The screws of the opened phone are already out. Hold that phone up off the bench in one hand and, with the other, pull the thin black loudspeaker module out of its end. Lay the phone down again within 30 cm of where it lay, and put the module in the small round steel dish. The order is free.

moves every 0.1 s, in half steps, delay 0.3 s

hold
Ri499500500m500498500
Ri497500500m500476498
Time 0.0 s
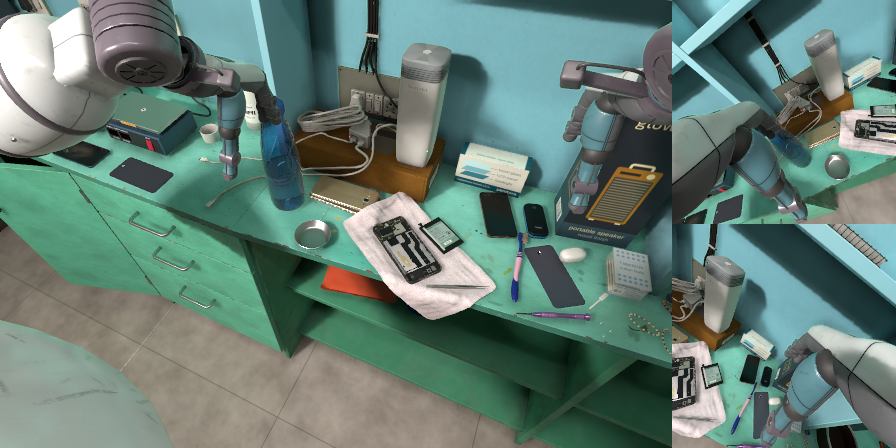C550 R576596351500600499534501594119t521486652i530630654m506630655e614604242 L459601377500600500466500406119t522514652i530370654m506370654e342589349

Ri494500500m501446482
Ri493500499m502434454
Rm502452449
Rm502479463
hold
Rm500498492
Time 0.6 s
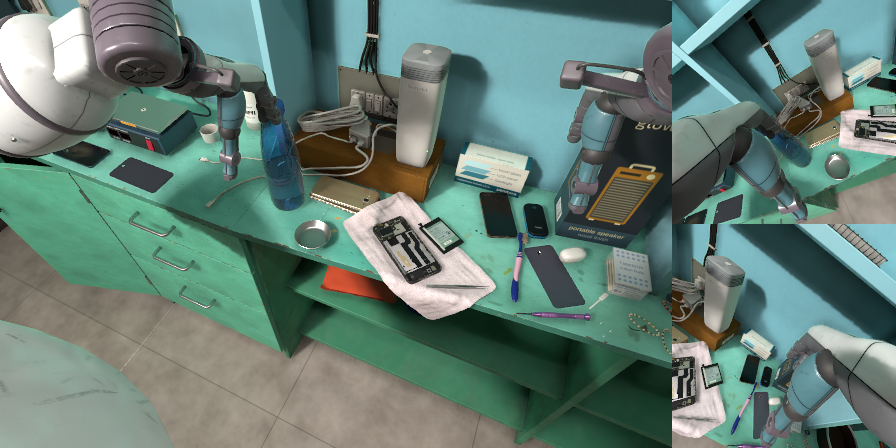C550 R576596351500600499534501594086t521486652i523626654m507560613e614604242 L459601377500600500466500406119t522514652i530370654m506370654e342589349

Ri499499500m500500494
R497502501500498500500t500503501i499496500 L504502498500502500500t500497501i500503501m500504500
R493508500500496500500t500507501i500493500 L509506496500504500500t500493501i500507501m500507500
R486516500500492500500t500510501i500493499 L521512492500508500500t500490501i500510501m500510500
R479526503500488500500t500511501i500493499 L533520485501512498500t500489500i500510500m500511500
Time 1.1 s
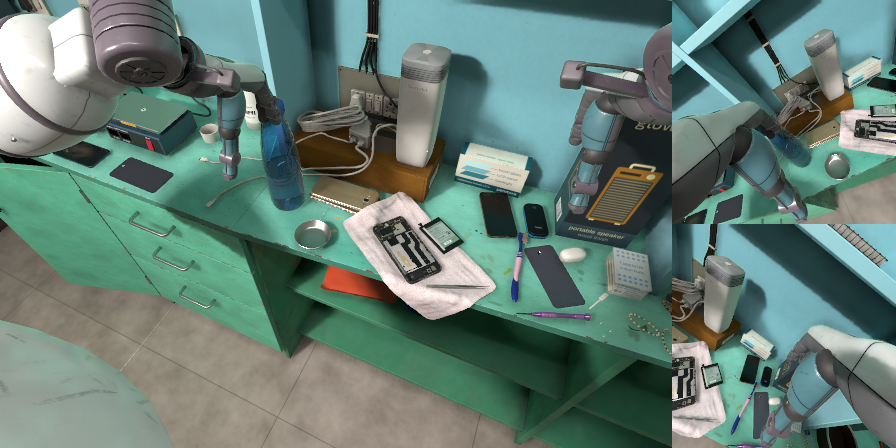C550 R575596352500600499533501594080t521487652i521621655m508554593e614604242 L459601377500600500465500406119t522513652i530371654m506371654e342589349

R472534504500484500500t500510500i500493499 L545526481501516498500t500490500i500510500m500511500
R465540504500480500500t500510500i500492500 L551530478501518498500t500494501i500503500m500502500
R461542502500480500500t500511500i500490496 L555532480501520498500t500481501i500512501m500507500
R460542504499480502500t500509498i501490490 L558534479502520497500t500498500i500501500m500502500e530518512
R462542505499478502500t500510493i502490486 L557534484502520497500t500496500i500503500m500503500
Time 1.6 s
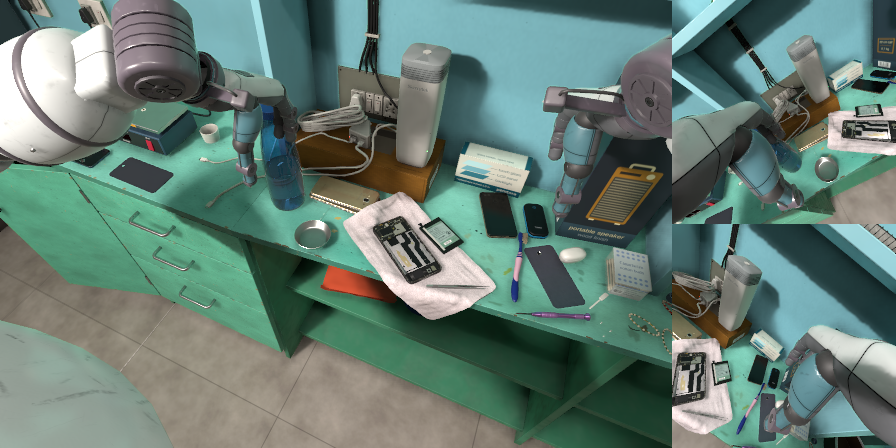C550 R569604352501600499522501598058t522503653i522609655m508554593e613607241 L468606373501600501455501411092t522498653i530386655m506385654e347592352

R462544505500478500500t502510486i503491485 L559534485502520497500t500508499i500496499m500499500
R462544505500478500500t502511482i502491490 L560536487501522498500
R462544505499478502500i502491496 L560534490501522498500
R462544505499480502500t500507493i501492499 L559534496502520497500
R460544504499480502500t500508498 L559534499502520497500e532520508
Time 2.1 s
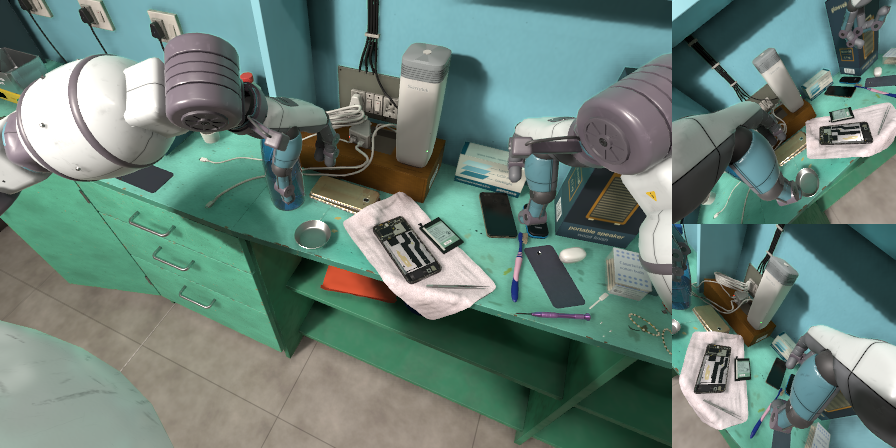C550 R560614353501600499504501600034t523519643i524592638m508554593e613612241 L482614369502600502441503420085t522494654i530389655m506388654e354597354

R460542504500478500500t500506501i500499500 L560534502502520497500e535518508
R463542503500478500500t501503500i501495498m500500498 L561532505502520497500e535520508
R463544503500478500500t500499500i500499500m500500501 L561536505502522497500
R462544505499478502500t500502499m500500501 L559534508502520497500
R462542505499480502500t500502499i500499500m500500501 L557534510502520497500
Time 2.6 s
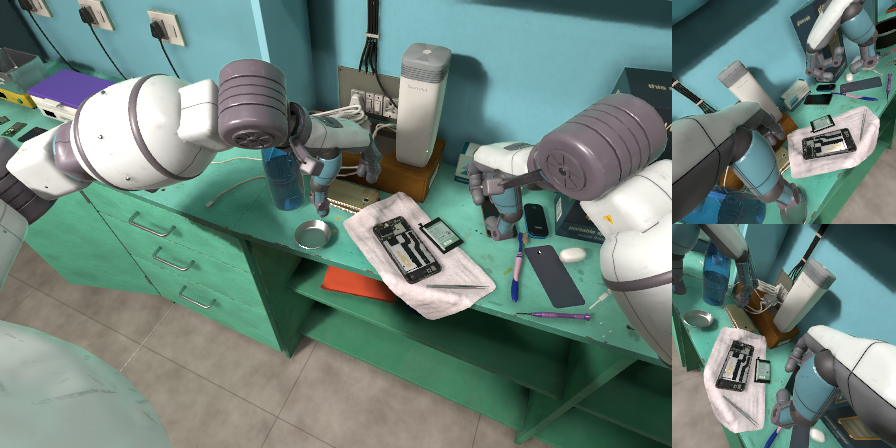C550 R549626354501600498483502599018t524530634i526583635m508555592e610618241 L500624369504600503425505434088t522496653i530388655m506388654e366604358

R467542503500482500500t501510497i502491497m500500497 L553534509502520497500
R473542502500484500500t500501500i500501500m501500500 L545536507501518498500
R480542502500490500500t500500501m500500501 L537538504501512498500
R485540502502492501500 L529540502501508498500e517518499
R487540502502494501500 L523542500501506498500e511518497
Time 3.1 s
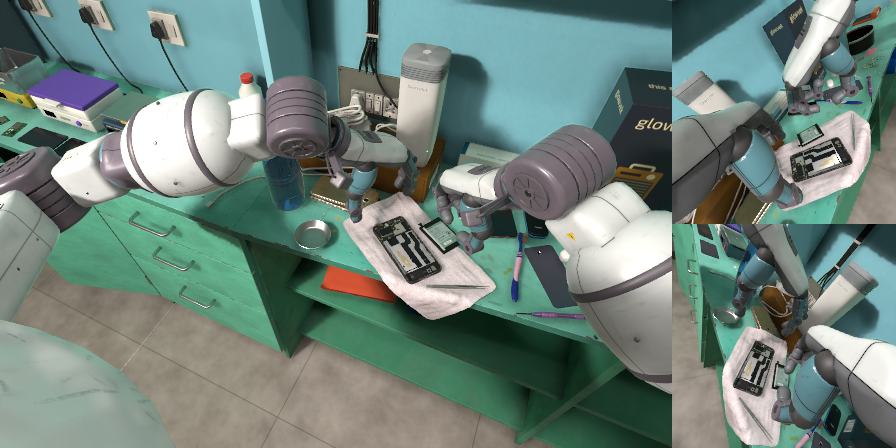C550 R540636354502600498467503594010t525536632i527577633m508554591e608623243 L513632371506600503415507447088t522496653i530388655m506387654e374609359

R488540500499494502500 L519542500501506498500e508520495
R490540501499494502500 L518542497501506498500e508522495
R490538501500494500500 L515540498501506498500
R490534501500496500500 L514536500501506498500
R493524500500496500500 L512526500
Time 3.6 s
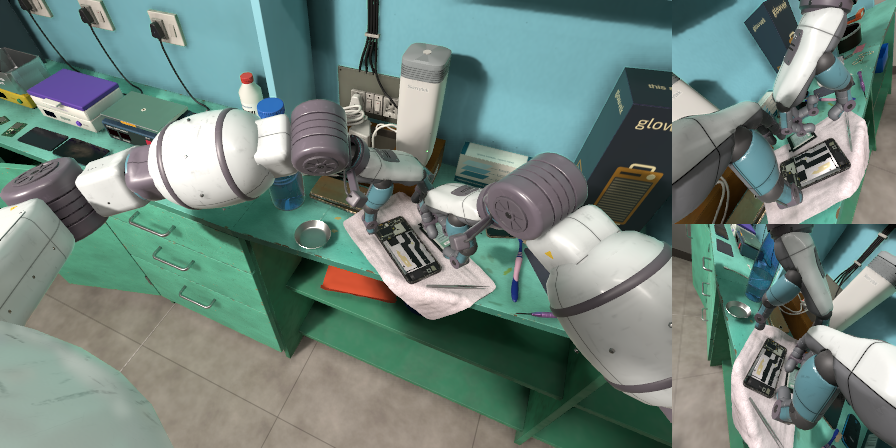C550 R536648354501600498460503592015t524534633i526583635m508554593e606629241 L521644372507600504411508454088t522496653i530388655m506387654e380615358

R494516501 L508518498500502500500
R497508501 L504508498500502500500
hold
L500500500
hold
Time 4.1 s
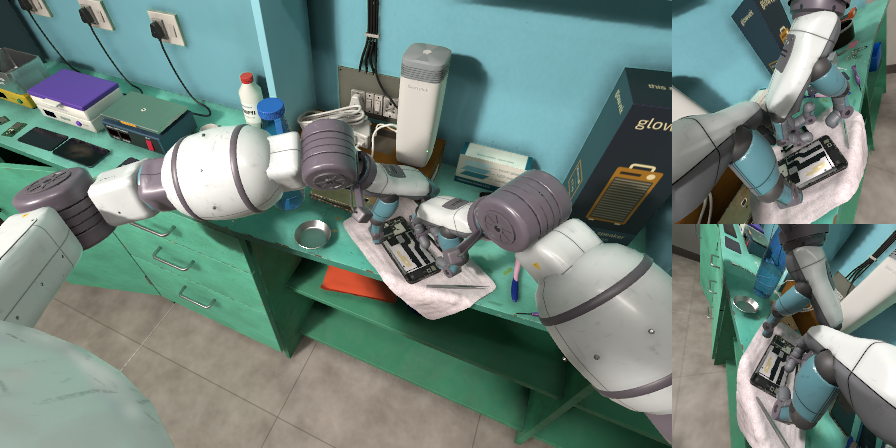C550 R535654355501600498457503590015t524534633i526583635m508554593e605631241 L523650371508600504410508457088t522496653i530388655m506387654e381618358

hold
R500506500 L499506502
R500516500 L499514502
R498526499 L500524500
R498532499 L500532500
R500528500 L498532499
R499522502 L498524499
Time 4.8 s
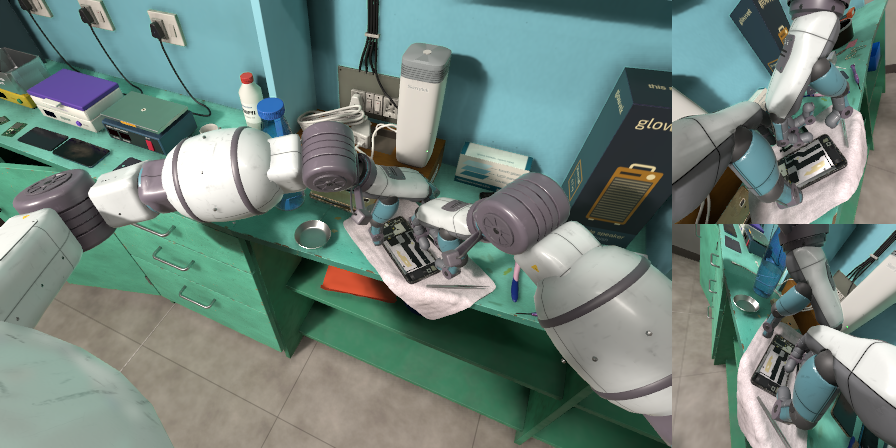C550 R535655355501600498458503591015t524534633i526583635m508554593e605632240 L523652371508600504410509457088t522496653i530388655m506387654e381619357

R500514500 L500514500
R500510500 L500510500
R500506500
hold
hold
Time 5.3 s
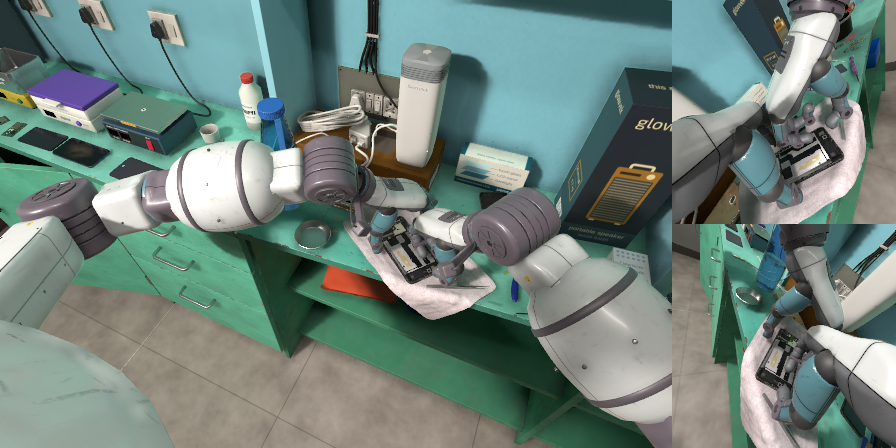C550 R534662355501600497458503591015t524534633i526583635m508554593e605634239 L523658371508600504410509457088t522496653i530388655m506387654e381623356

hold
R500502500 L500504500
R500504500 L500506500
hold
hold
hold
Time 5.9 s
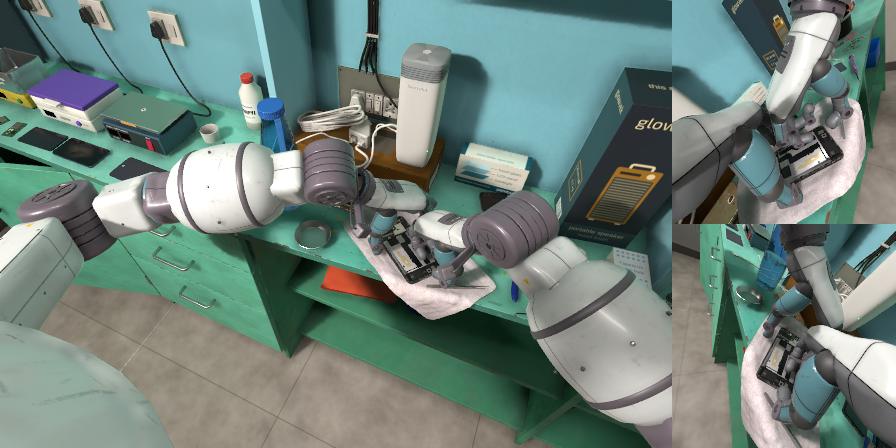C550 R534663355501600498458503590015t524534633i526583635m508554593e604634239 L523659371508600504410509457088t522496653i530388655m506387654e380623356

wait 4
R500502500 L500502500
R500504500 L500504500
R500504500 L500504500
hold
hold
hold
R500502500 L500502500
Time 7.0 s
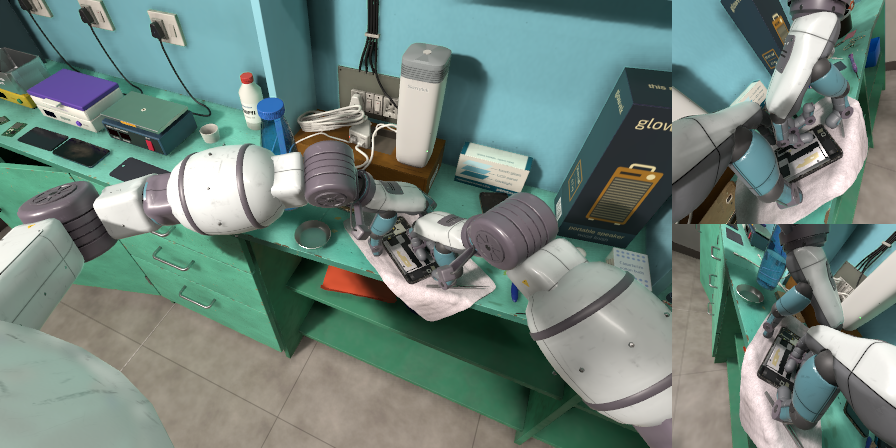C550 R534664355501600498458503590015t524534633i526583635m508554593e604635238 L523660371508600504410509457088t522496653i530388655m506387654e380624356

R500506500 L500504500
L500504500
hold
L500502500
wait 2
R500502500 L500504500
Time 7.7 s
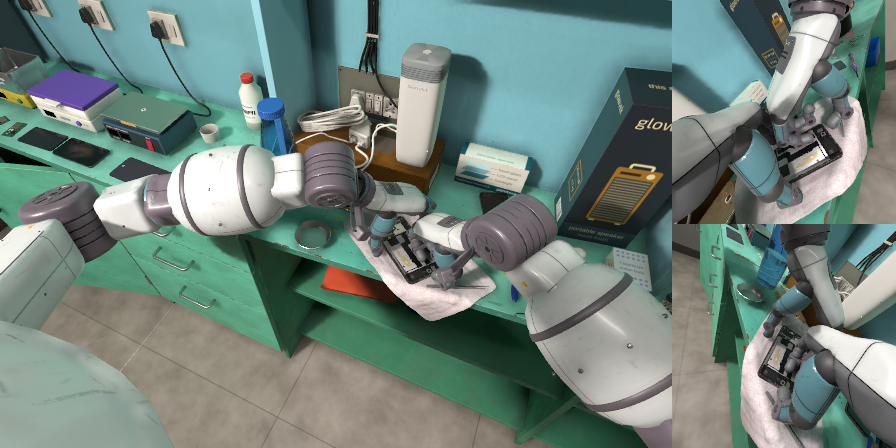C550 R534664355501600498458503590015t524534633i526583635m508554593e604635238 L523661371508600504410508457088t522496653i530388655m506387654e380624356

R500504500
hold
hold
L500504500
hold
R502502501 Lt499500500
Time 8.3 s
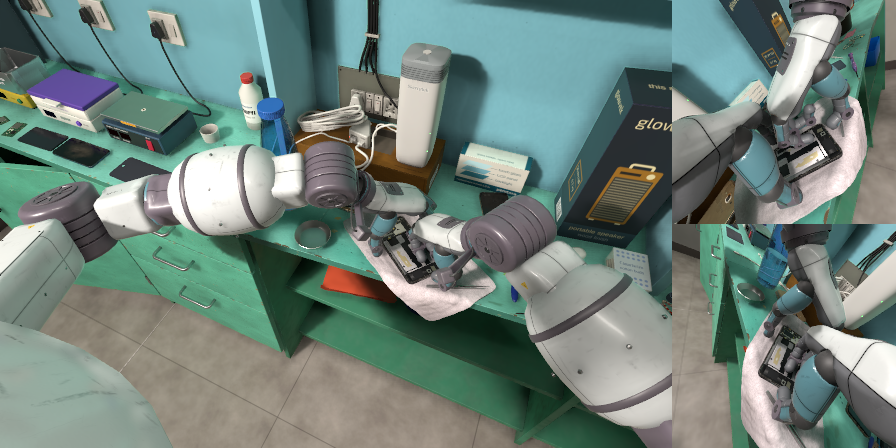C550 R534665354501600498458503590015t524534633i526583635m508554593e604635238 L523661371507600503410508457088t521496653i530388655m506387654e381624356

R502504501
R500504500
R500504500
hold
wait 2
R499502502
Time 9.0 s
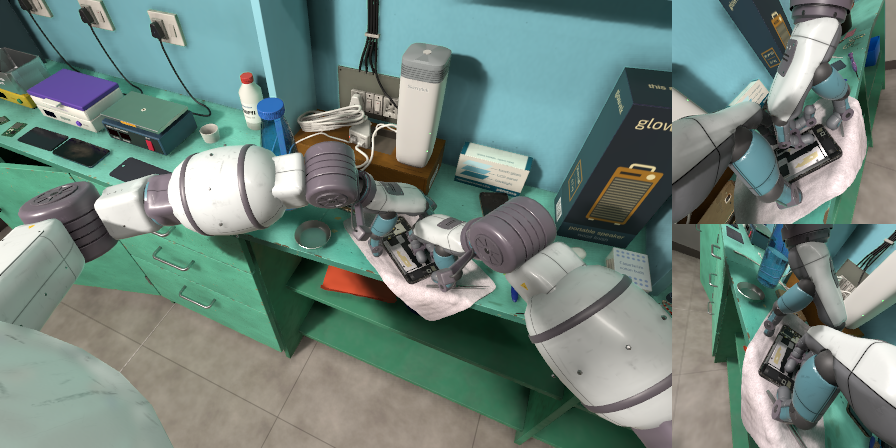C550 R534666354501600498458503590015t524534633i526583635m508554593e604635238 L523661371507600503410508457088t521496653i530388655m506387654e381624356

R499504502 Lt500501500
R500504500
hold
hold
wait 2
R500504500
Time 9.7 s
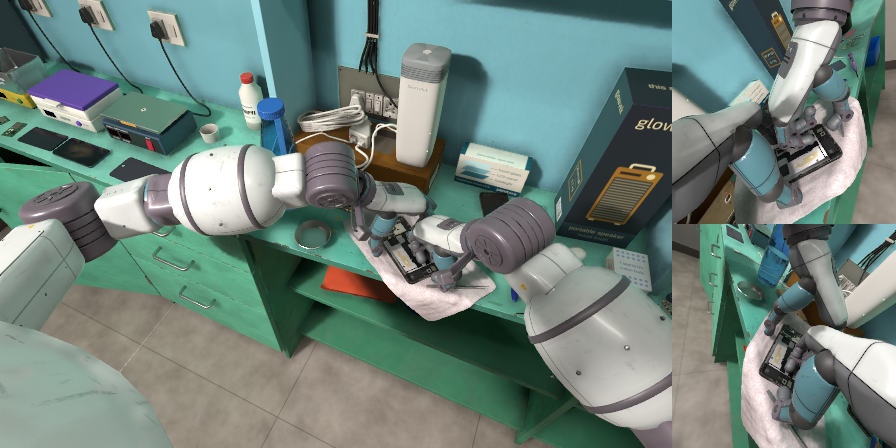C550 R534666355501600498458502591015t524534633i526583635m508554593e604636238 L523661371507600503410508457088t521496653i530388655m506387654e381624356

hold
Lt501500500
R500504500i499500501
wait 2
Rt500504500i500497501
Rt500505500i501496501
Ri501495501
Ri501495501 Lt500501500
Rt500501500i500495501
Rt500502499i500495500
Rt500499499i500499499
Rt500501498i500498498m500500497
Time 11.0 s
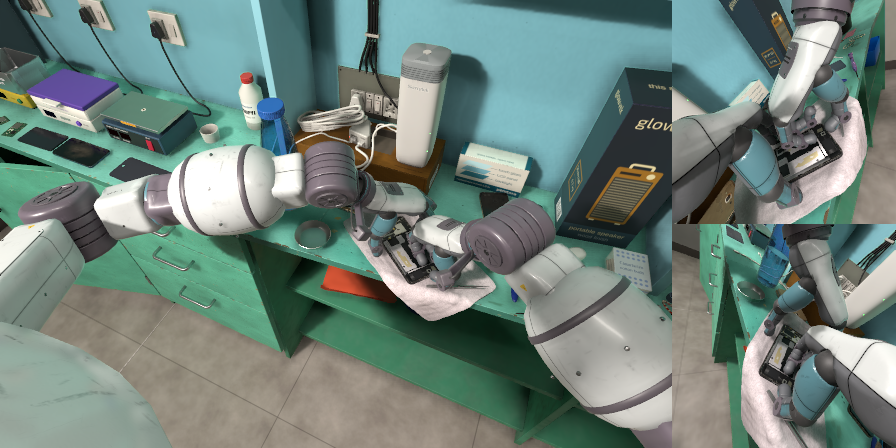C550 R534666355501600498458502591007t524538634i527577635m508554593e604636238 L523661371507600503410508457088t521496653i530388655m506387654e381624356

R502504501503500499500m500499496
R501504498508500503500t500504499i500497500
R501502498510500504500m500500496
Rm500500496
R502504501m500500496
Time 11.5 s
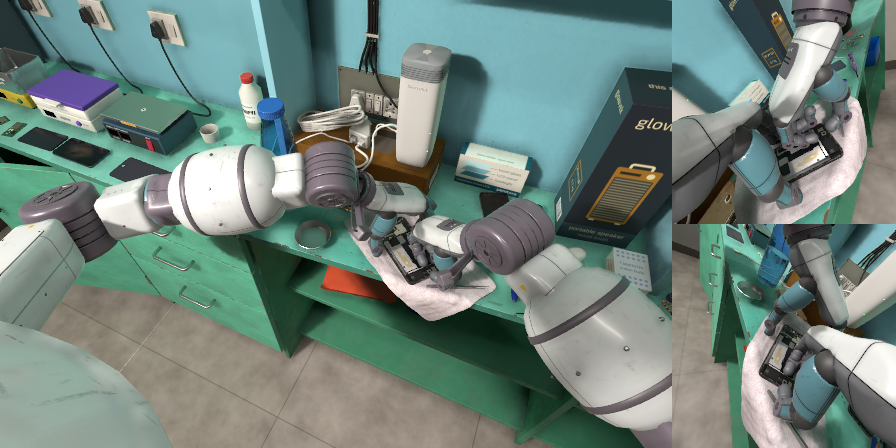C550 R534666355501600499458501591007t524537633i527575634m508554590e604636236 L523661371507600503410508457088t521496653i530388655m506387654e381624356

Rm500500496 Lt501501500
hold
Rm500501497
hold
hold
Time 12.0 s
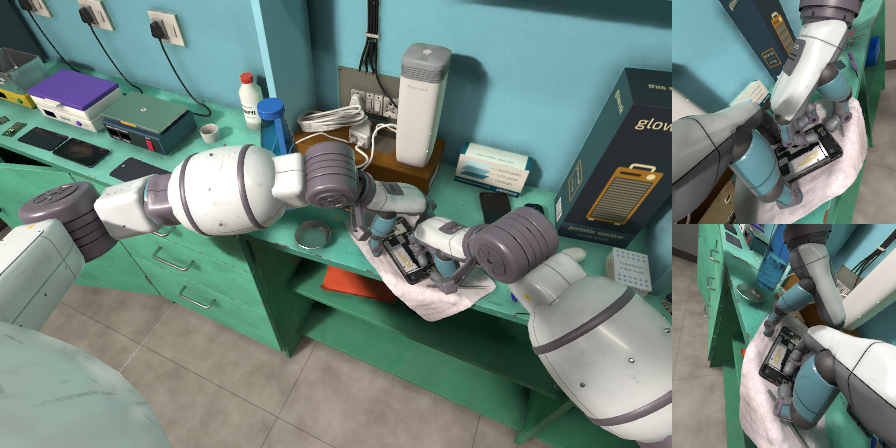C550 R534666355499600503458497590007t524537633i527575635m508554585e605636235 L523661371507600503410508457088t521496653i530388655m506387654e381624356

R500502500498500499500 L499500502495500497500e494494501
R500500500496500500500 L500496504489500495500
R501494503492500497500 L497494508482500496500
R500488504489500495500 L497494508475502494500t500498500i500502500m500502500
R497476505482500491500 L498496511474502493500t499499500i500501500m500501500
R495470509476500490500 L498496511474500493500t500491501i500505501m500503500
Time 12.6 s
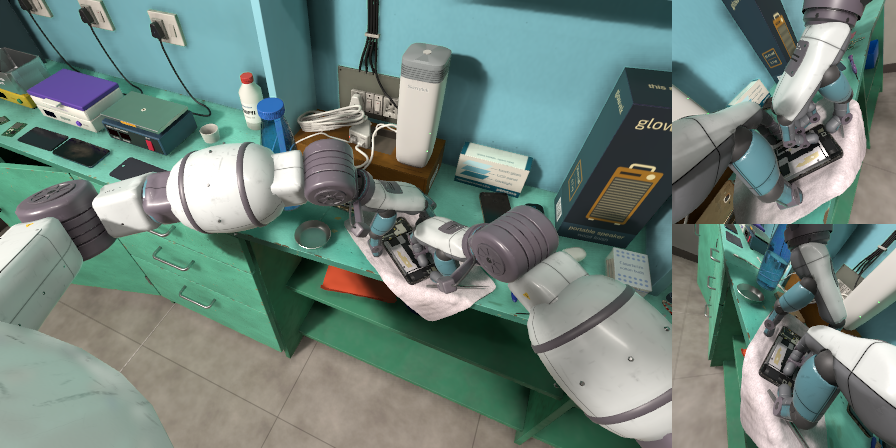C550 R534666354499600501458499591007t524537633i526575635m509555582e604636236 L523660371509600498410507457089t522497653i530388655m506387654e380623356

R495466511474500489500i501496498m500500499 L497498508475500494500t499498500i500502500m500501500
R494470510476500490500 L499498506479500496500t500497500i500502500m500501500
R495476509482500491500 L500498504488500497500t500487500i500509500m500505500
R497486505490500494500 Lt500499500i500501500m500503500
R499492502495500497500 L498500499498500499500t500498500m500505500
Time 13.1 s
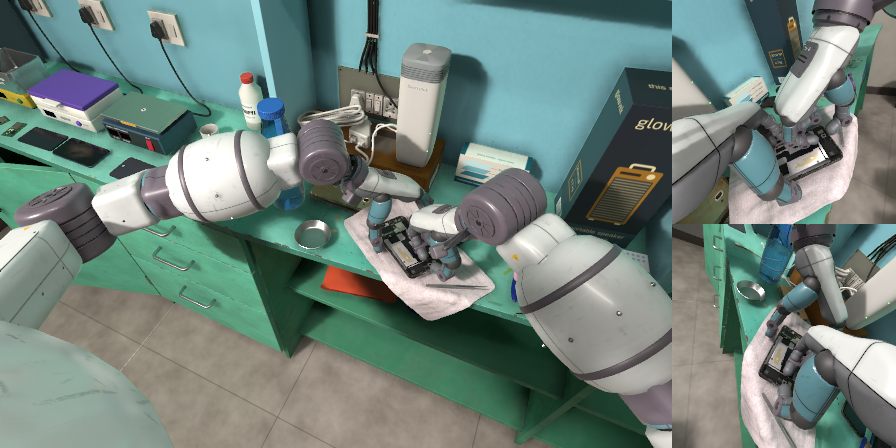C550 R534660356508598483458519589007t524537633i527575636m509555581e602631252 L523659372514596476410502457081t522492654i530391655m506390654e379625355

Lt500504500m500505500
Lt500496500i500503500m500502500
Lt501481498i500513499m500506499
R500500500 L500500500t502466495i500522498m500510498
Lt502463493i500524497m500513498
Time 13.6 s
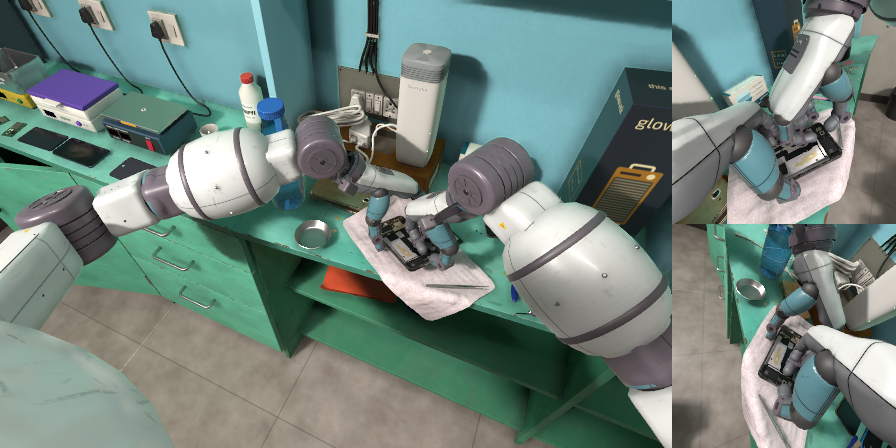C550 R534657356511596476459527587007t524537633i527575636m509555581e600629257 L522659373515595472410501457075t521489654i530393655m506395655e379625355

Lt503461492i500527496m500516497
Lm500517497
hold
hold
hold
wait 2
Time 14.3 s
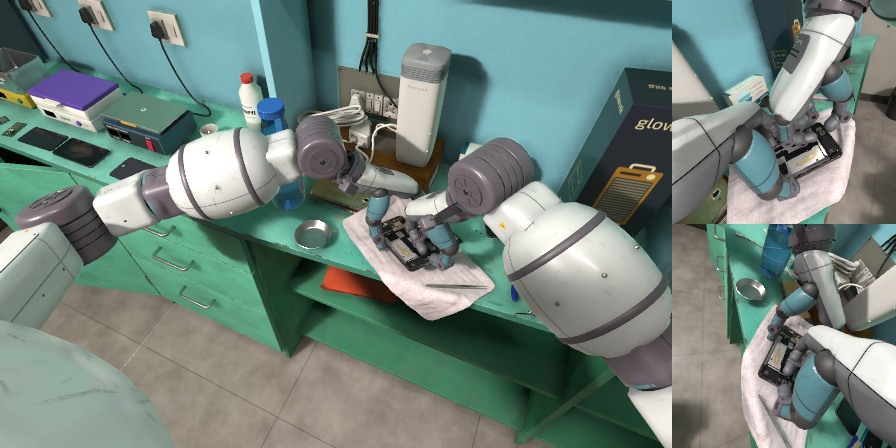C550 R534657356511596476459527587007t524537633i527575636m509555581e600629257 L522659373515595472410501457069t522485654i530396654m505396654e379625355

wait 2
R500496500 L500496500
R500490500 L500490500
R500478500 L500478500
R500470500 L500470500
R500466500 L500464500
R500466500 L500466500e502478508
R500474500 L500474500
R498484499 L498484499
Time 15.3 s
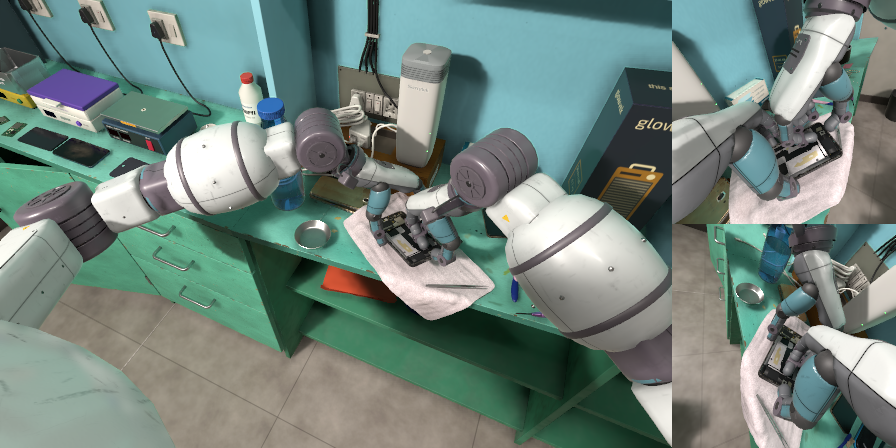C550 R534652356511596476459527587007t524537633i527575636m509555581e601627258 L523654373515595472410502457069t522485654i530396654m505396654e379624355

Rt500503499 L500492500
hold
hold
hold
hold
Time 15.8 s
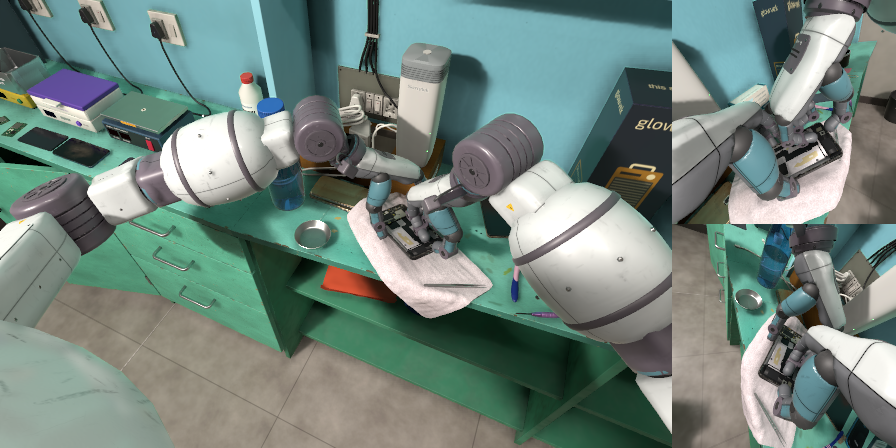C550 R534648356512596476459527587007t524537633i527575635m509555581e601625259 L523650373515595472410501457069t522485654i530396654m505396654e379620357

hold
hold
hold
hold
hold
Rt501503499
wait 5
Rt500503499
hold
hold
Lt502461491i499526496m501515497
hold
hold
hold
hold
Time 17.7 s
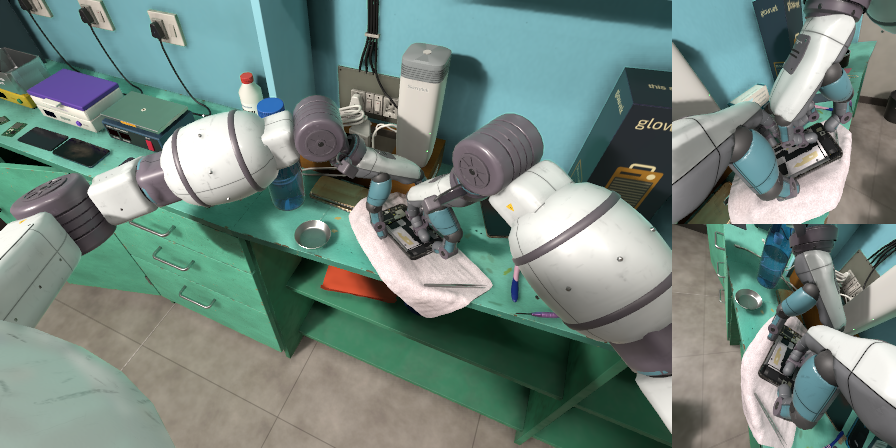C550 R533648356511596476459527587007t524537634i527575635m509555581e601625259 L523650373515595472410502457069t521485653i530396654m506396654e379620357

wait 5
Rt501504499i501495498
Rt501507497i501493496
R500498500505500503500t501508497i501492495m500501499e500510488
R501498498513500506500t501509497i502490495 Lt504461492
R502498497516500508500i502490495m500501498
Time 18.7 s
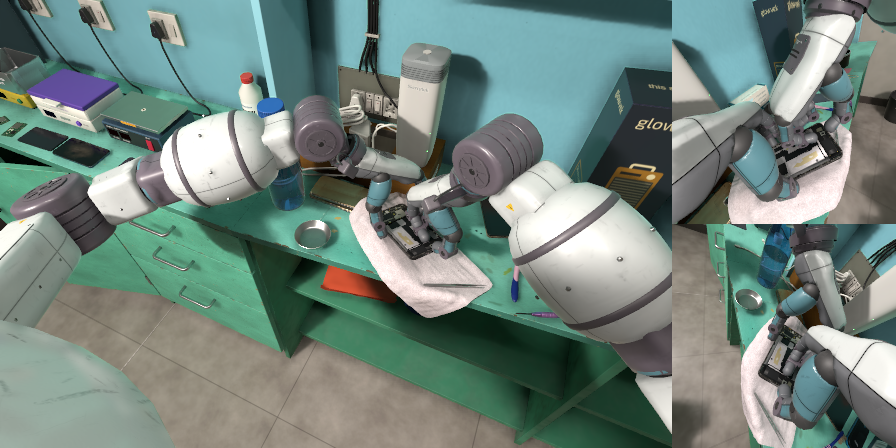C550 R533648356511596476459527587007t525537634i527575636m509555581e601625259 L523650373515595472410501457069t521485653i530396654m506396654e379620357

R502498497515500507500
R501498498510500504500
Rt500508497i500498501
Rt500508497i500499501
Rt500508497i500498501
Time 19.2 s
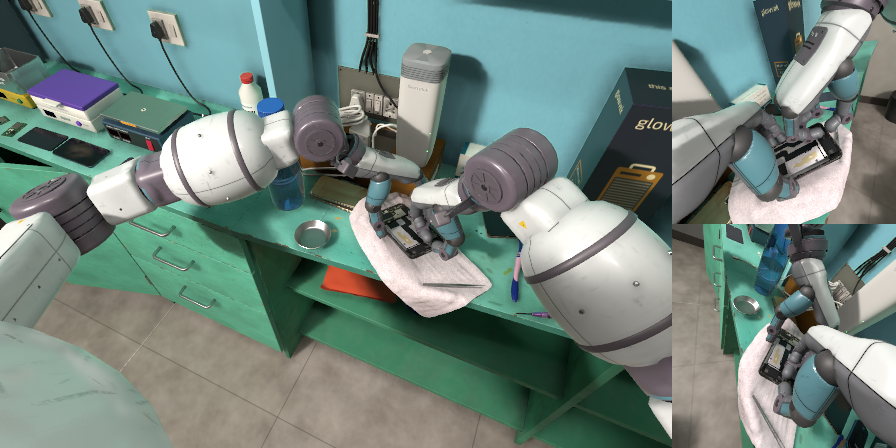C550 R534647356507599486458515590000t525541633i528565631m509556579e603628252 L522650373515595472410501457069t520486653i530397654m506396654e379620357

Rt500509497i500497500
Rt501509497
R500500500t501510497i500497500 L500500500500500500500
Ri500497499
Rt501509496
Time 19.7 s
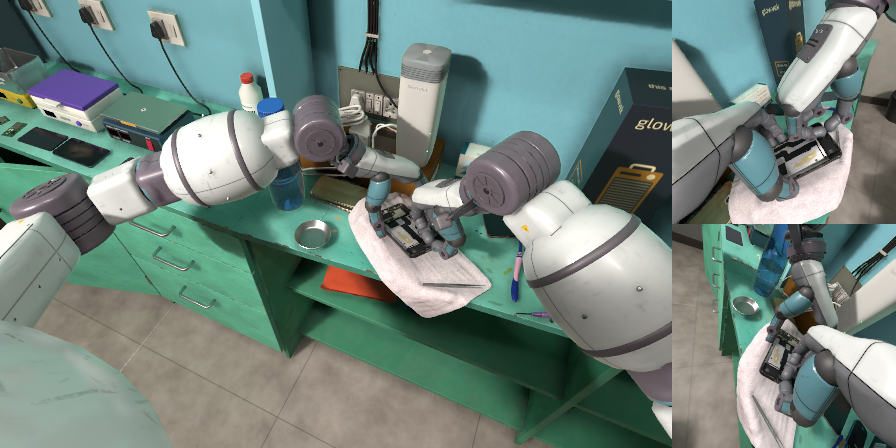C550 R534647356506599487458515590000t524544633i529563632m509556579e603628252 L522650373515595472410501457069t520486653i529396654m506396654e379620357

Ri501496499
Rt501509496
Rt501510496i501495498
hold
R497502505
R496502507t501511496i501495498
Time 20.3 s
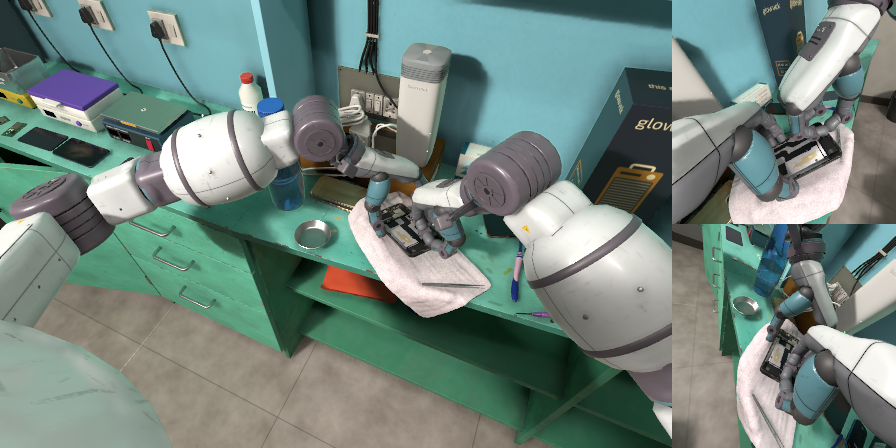C550 R534647356506599487458515590000t524546633i529561633m509556579e603628252 L522650374515595472410501456069t520486653i529397654m506396654e379620357

hold
hold
Ri500495497 Lt506461492
hold
hold
hold
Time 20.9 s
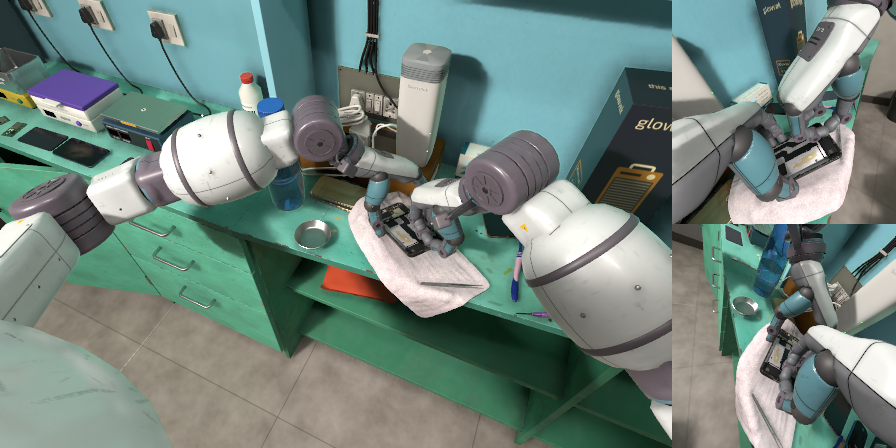C550 R533647356506599487458515590000t524546634i530561634m509556579e603628252 L522650374515595472410501456069t520486653i529397654m506396654e379620356

hold
Rt502511494i501496497
Rt502510494i501497497
Rt501503496i500505499m500498504
R496500502t500494499i498515501m500500507
Rt500490501i497519502m500498510
R497502501496500500500t501491501m500500508
R496504500490500496500t501494500m500500507
R493504500485500493500t500499499
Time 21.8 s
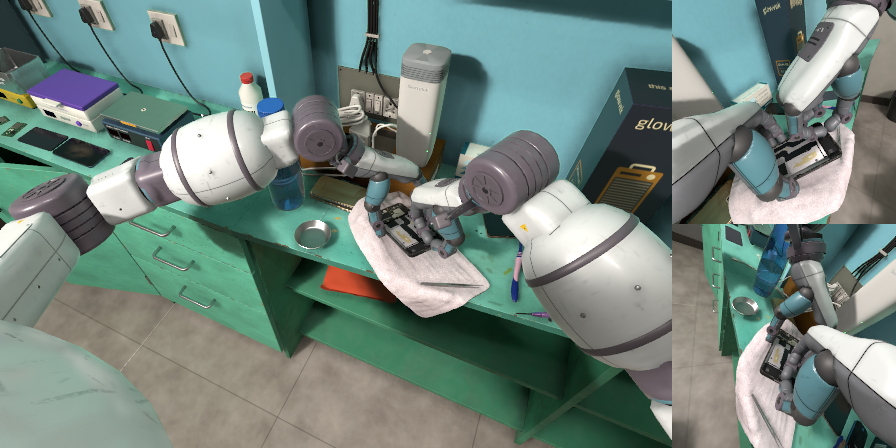C550 R533647356506599487458515590000t524543633i528567633m509555582e603628252 L522650374515595472410501456069t521486653i529397654m506396654e379620357

R491504499482500491500t500501499i500499500
R493502500484500492500t500504499i500497500m500500501
R496500500t500505500i501495500
R497500498i501495500
Rt500498500i501495500
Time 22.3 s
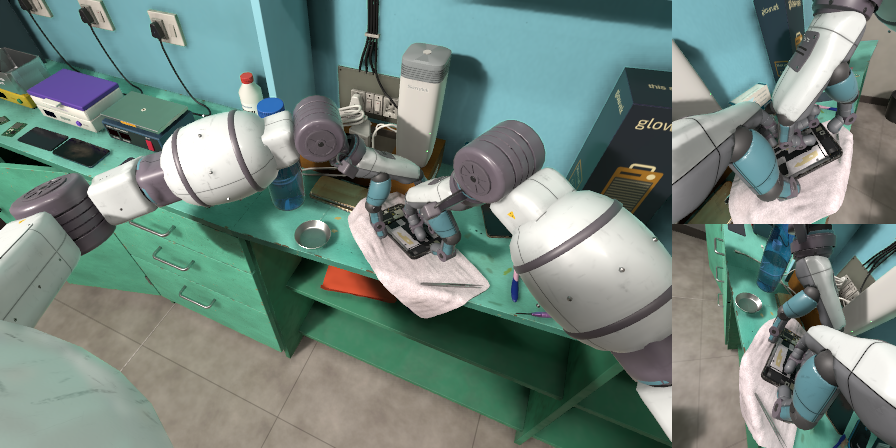C550 R532648356511597476459526588012t524535633i526580635m509555592e600626260 L522650373515595472410501457069t522486653i530397654m506396654e379620357

Ri499500500
Rt501500499i500499499m500500498 L500498500
Rt500501499i500499499m500500496
Rt500502499i500498499
R500500500502500501500t500502500m500500496
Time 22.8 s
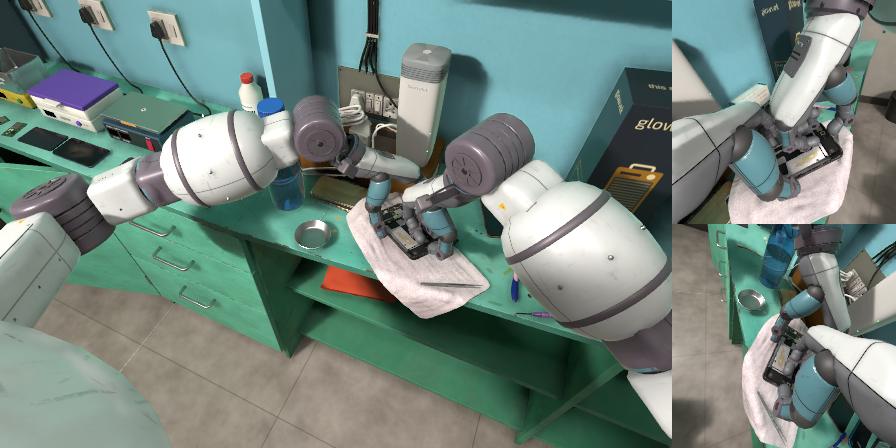C550 R532648356512596474460528587009t524536633i526576635m509555593e600626261 L522650373515595472410501457069t522486653i530397654m506396654e379620357

R501500498505500503500t500502500m500500497
R501498498511500505500m500500497
R502498497513500506500i500497499
R502498497515500507500 Lt502460492
R501498498515500507500
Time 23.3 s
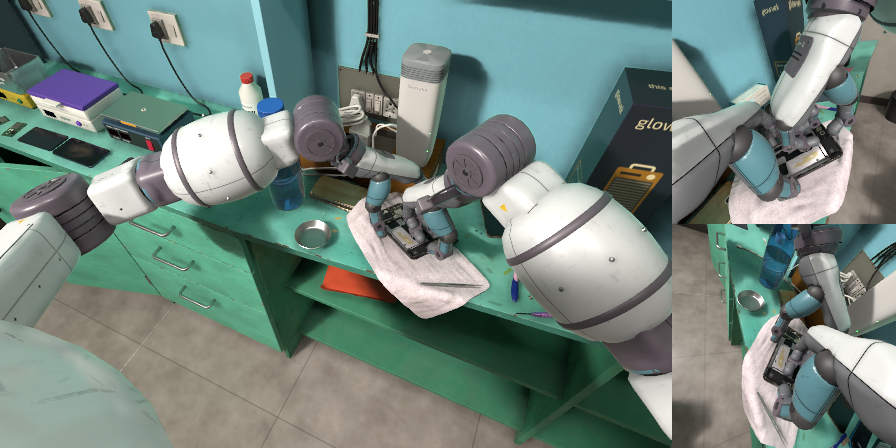C550 R532648356511597477459526588007t524538633i526576635m509555587e600626258 L522650373515595472410501457069t523486653i530397654m506396654e379620357

R501498498511500505500
Rt500502500
R500500500502500501500i500499500
R500500500
Rt500502499i500499500
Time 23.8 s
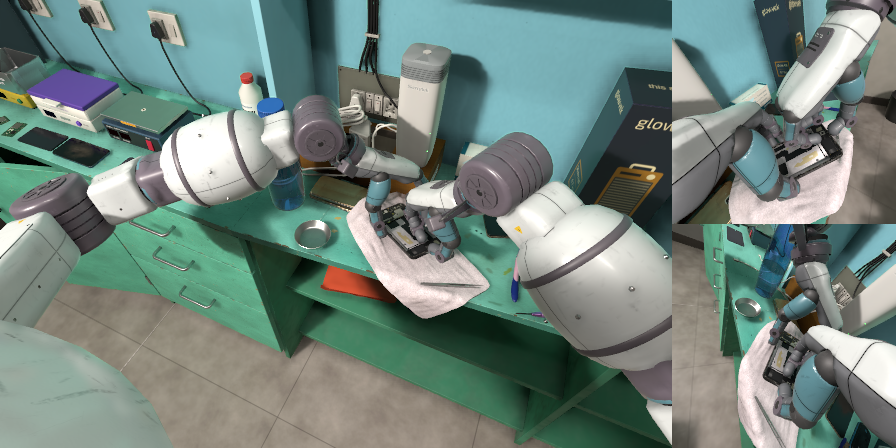C550 R532647356506599488458514590005t524539633i527573634m509555586e603628252 L522650373515595472410501457069t522486653i530397654m506396654e379620357

Rt500502499i500499500
Rt500502499i500499500
Ri500499500
Ri500499500
Rt500502500i500499500
hold
Rt500503499i500499500
Rt500503499i500499500
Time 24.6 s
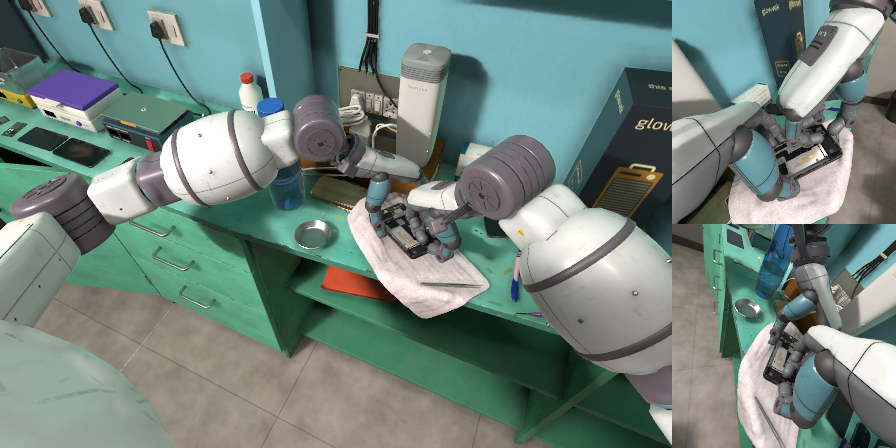C550 R532647355506599488458513590003t524540633i527571634m509555586e603628252 L522650373515595472410501457069t522486653i530397654m506396654e379620357

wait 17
R499500502
R498500503t500501499i500502500m500500501
Rt500498500i499507501m500499504
Rt500496501i499510501m500500507
R499504502495498497500t500496501i499509501
R500504504489498495500t500497500i499505500
R499504506485498493500
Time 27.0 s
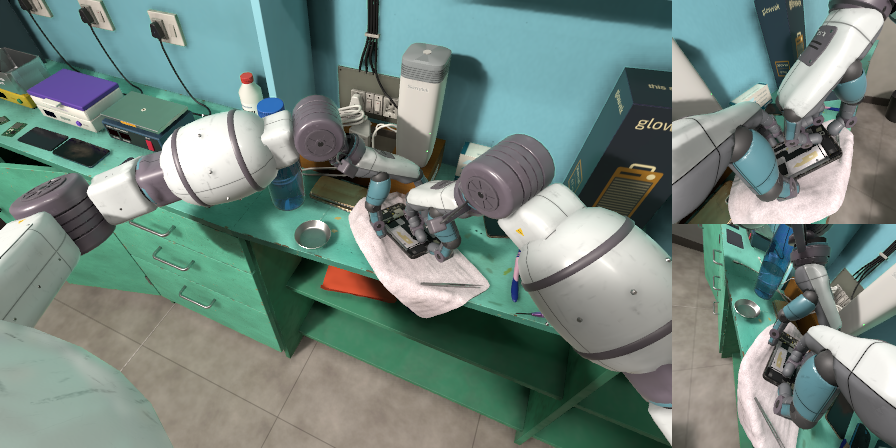C550 R531647356506599488458513590007t524538634i527576635m509554590e602628252 L522650373515595472410501457069t521486653i530397654m506396654e379620357

R500504504485498493500
R499504502491498495500
R500504500t500501500i500498500
Ri501495500
R501504498
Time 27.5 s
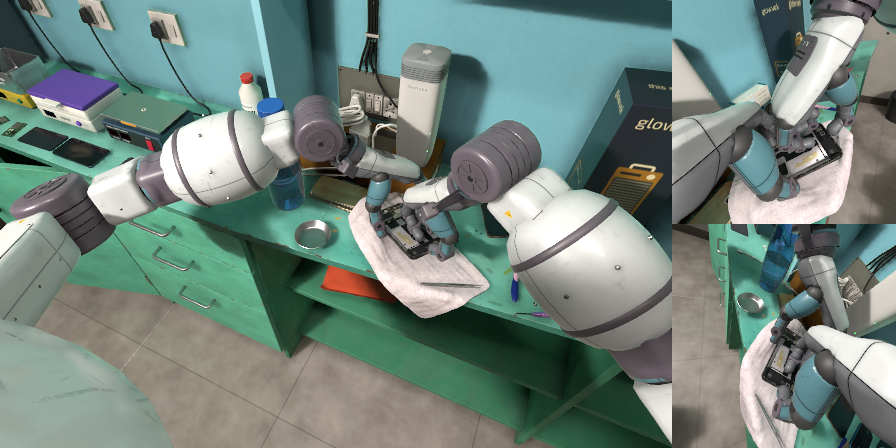C550 R532648356511597478457524587012t524535634i526581635m509555593e600627259 L522650373515595472410501457069t521486653i530397654m506396654e379620357

Ri501495500
Ri500495500
hold
R498500499t500500499i500495500
Rt500502499i500499500
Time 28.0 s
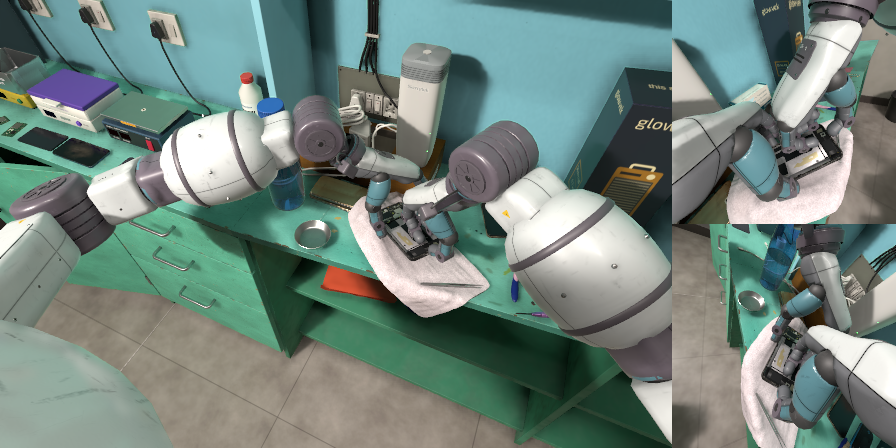C550 R532649356511597478457524587009t524535634i527574635m509555593e600627258 L522650373515595472410501457069t521486653i530397654m506396654e379620357

R500500500t500505498i500498498m500500497
Rm500499496
Rt500505498i501496498
Rm500500496
Rm500500496
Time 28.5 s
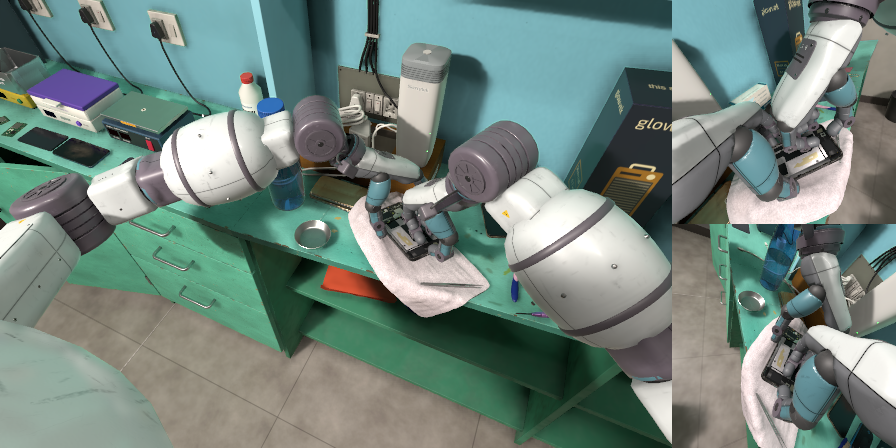C550 R532649356511597478457524587008t524536634i527574635m509554590e600627258 L522650373515595472410501457069t521486653i530397654m506396654e379620357

hold
Rm500500496
hold
Rt500506498i501495498m500501497
R499500497503500502500t500508497i501492496m500501498
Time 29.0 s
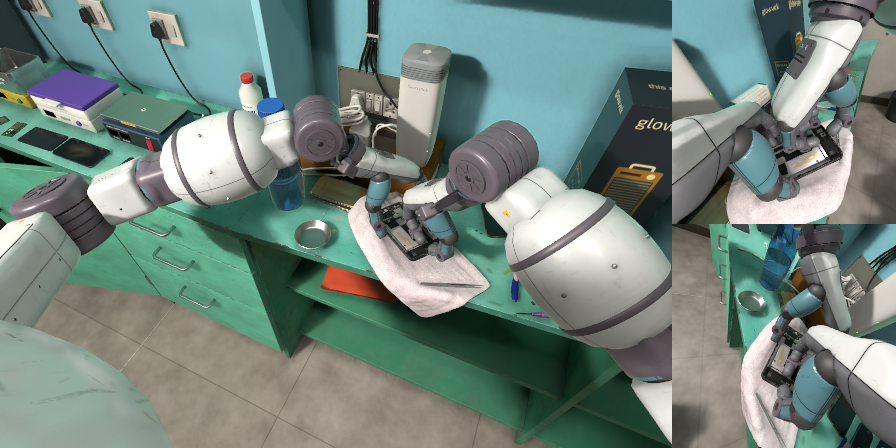C550 R532649356511597478457524587007t524536634i527574635m509554585e600627258 L522650373515595472410501457069t521486653i530397654m506396654e379620357

R499500497510500504500t501510497i502491496m500501497
R501500498t501510496
R501500498503500502500i502490495
R500500500507500504500m500500499
R501500498511500505500
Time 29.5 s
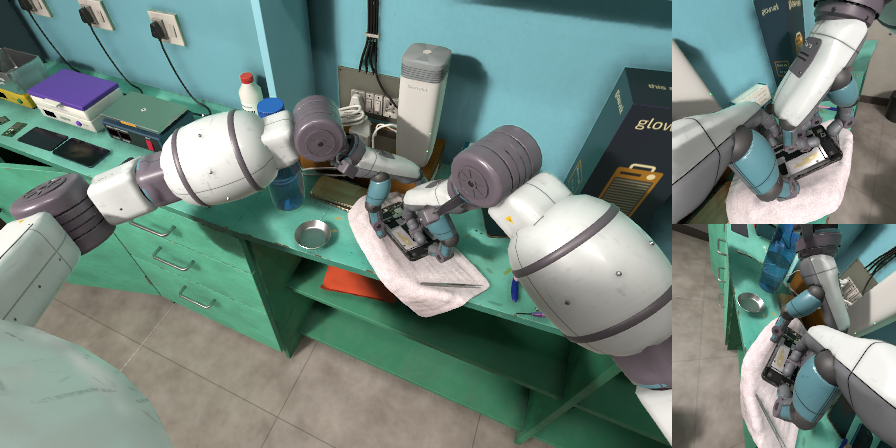C550 R532649356510598482457520588008t525536634i528574636m509555580e601627256 L522650373515595472410501457069t521486653i530397654m506396654e379620357

R502498497515500507500
R501498498515500507500
Rt501509497
R500498500
hold
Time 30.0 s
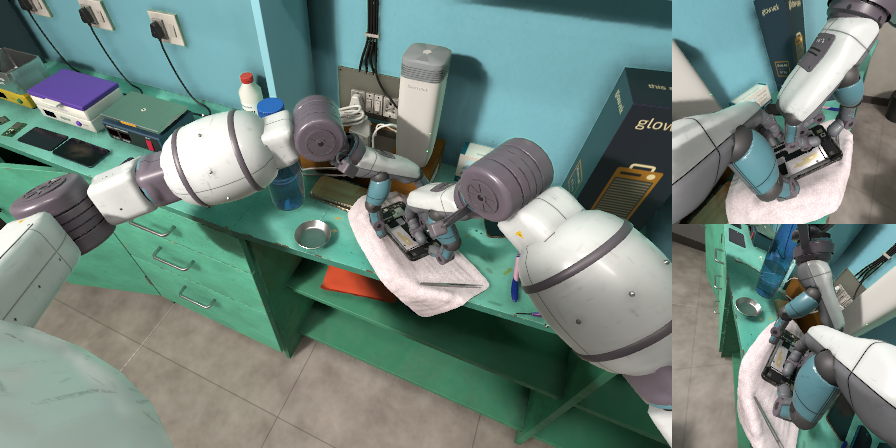C550 R532649356505599491457510590007t524537633i527574637m509555579e603629250 L522650373515595472410501457069t521486653i530397654m506396654e379620357

Rt500509497i500497500
Ri500498501
Rt500509497
Rt500509497i500497500
Rt501510497i501497500
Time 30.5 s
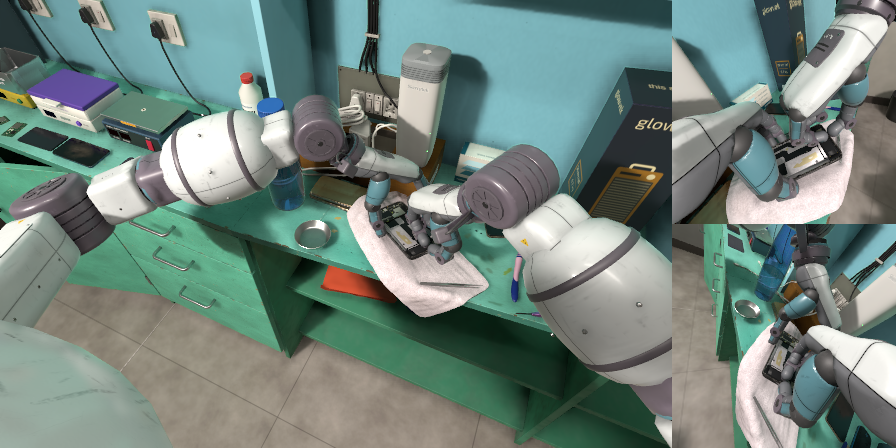C550 R532649356504600493457509590000t525541633i529563632m509555579e603629249 L522650374515595472410501456069t520486653i529397654m506396654e379620357

hold
Ri500499499
R496502502t501504498i499505501m500500503 Lt506460492m501515498
Rt500497499i498514502m500500507
R496500502t500493501i497519503m500497511
